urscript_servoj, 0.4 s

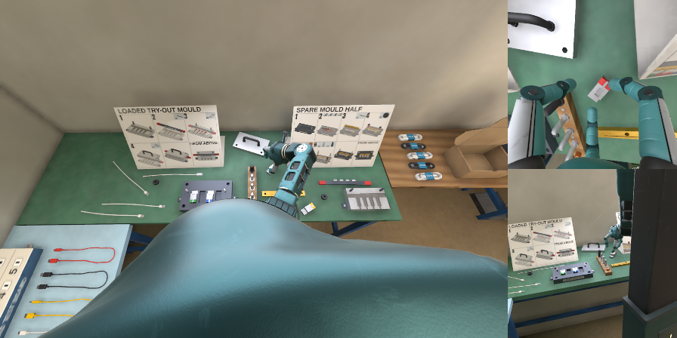R joints 41 24 63 55 -75 96, 512 -208 64, 22 15 -96, -80 -54 -26, 58, tips 0 -37 152, 33 19 152, -32 18 153. Torso joints 834. Base. Camera 92 -15 860, 45 -11 -89, -24 -97 0
servoj([0.7117, 0.4128, 1.0914, 0.9610, -1.3107, 1.6701])
rq_move(155)
set_thumb([0.000, -0.037, 0.152])
set_index([0.033, 0.019, 0.152])
set_middle([-0.032, 0.018, 0.153])
set_torso([0.834])
set_base([0.000, 0.000, 0.0000])

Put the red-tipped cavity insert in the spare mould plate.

servoj([0.7106, 0.4137, 1.0818, 0.9618, -1.3038, 1.6619])
rq_move(154)
set_index([0.032, 0.019, 0.152])
set_middle([-0.032, 0.018, 0.152])
